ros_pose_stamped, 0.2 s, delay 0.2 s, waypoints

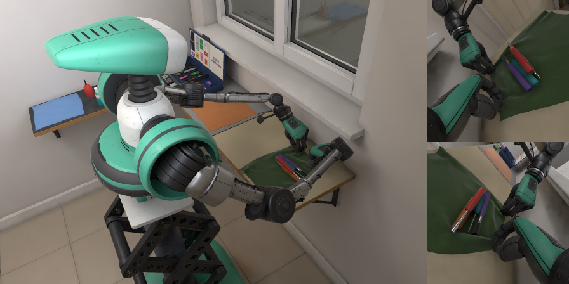R 586 -100 14, 17 2 -99, 10 99 4, 0, tips 16 44 121, 23 56 124, 6 54 123, -10 43 56, -22 42 51. L 585 34 14, 16 -3 -99, -10 99 -5, 0, tips 16 -45 120, 23 -56 124, 6 -55 122, -10 -43 56, -22 -42 51. Base. Camera -101 -771 956, 29 71 -65, 88 -45 -10
right_pose: {position: {x: 0.5861, y: -0.1001, z: 0.0145}, orientation: {x: 0.053, y: 0.995, z: 0.014, w: 0.083}}
right_gripper: {position: 0.0000}
right_thumb: {thumb_x: 0.0160, thumb_y: 0.0436, thumb_z: 0.1213}
right_index: {index_x: 0.0225, index_y: 0.0557, index_z: 0.1239}
right_middle: {middle_x: 0.0058, middle_y: 0.0544, middle_z: 0.1228}
right_ring: {ring_x: -0.0099, ring_y: 0.0426, ring_z: 0.0557}
right_little: {little_x: -0.0218, little_y: 0.0420, little_z: 0.0507}
left_pose: {position: {x: 0.5851, y: 0.0337, z: 0.0141}, orientation: {x: -0.053, y: 0.995, z: -0.020, w: 0.079}}
left_gripper: {position: 0.0000}
left_thumb: {thumb_x: 0.0160, thumb_y: -0.0451, thumb_z: 0.1203}
left_index: {index_x: 0.0227, index_y: -0.0558, index_z: 0.1235}
left_middle: {middle_x: 0.0059, middle_y: -0.0551, middle_z: 0.1223}
left_ring: {ring_x: -0.0098, ring_y: -0.0429, ring_z: 0.0558}
left_little: {little_x: -0.0218, little_y: -0.0416, little_z: 0.0512}
base: {forward: 0.0000, left: 0.0000, turn_left: 0.000}

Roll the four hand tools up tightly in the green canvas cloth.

right_pose: {position: {x: 0.5876, y: -0.1012, z: 0.0119}, orientation: {x: 0.053, y: 0.995, z: 0.013, w: 0.083}}
right_thumb: {thumb_x: 0.0172, thumb_y: 0.0528, thumb_z: 0.1183}
right_index: {index_x: 0.0222, index_y: 0.0506, index_z: 0.1220}
right_middle: {middle_x: 0.0059, middle_y: 0.0515, middle_z: 0.1218}
right_ring: {ring_x: -0.0103, ring_y: 0.0421, ring_z: 0.0561}
right_little: {little_x: -0.0214, little_y: 0.0418, little_z: 0.0510}
left_pose: {position: {x: 0.5851, y: 0.0337, z: 0.0141}, orientation: {x: -0.053, y: 0.995, z: -0.016, w: 0.077}}
left_thumb: {thumb_x: 0.0170, thumb_y: -0.0521, thumb_z: 0.1184}
left_index: {index_x: 0.0225, index_y: -0.0496, index_z: 0.1219}
left_middle: {middle_x: 0.0060, middle_y: -0.0506, middle_z: 0.1215}
left_ring: {ring_x: -0.0100, ring_y: -0.0429, ring_z: 0.0557}
left_little: {little_x: -0.0214, little_y: -0.0414, little_z: 0.0515}
base: {forward: 0.0000, left: 0.0000, turn_left: 0.001}
